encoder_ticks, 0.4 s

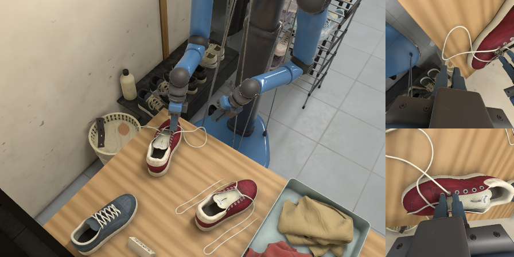R joints -18 1 110 -1 -88 -99, 500 -79 915, 37 11 -92, 82 43 38, 13. L joints -19 -20 125 20 -80 62, 358 41 908, 28 -45 -85, 59 -62 52, 13. Torso joints 739. Base. Camera 1162 424 2039, -50 -31 -81, -55 84 2
1840,2062,3298,2040,1046,927,13,1831,1822,3471,2274,1140,2750,13,739,0,0,2048

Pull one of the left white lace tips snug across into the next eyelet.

1870,2104,3223,2032,1088,830,13,1831,1821,3472,2274,1141,2750,13,739,0,0,2048
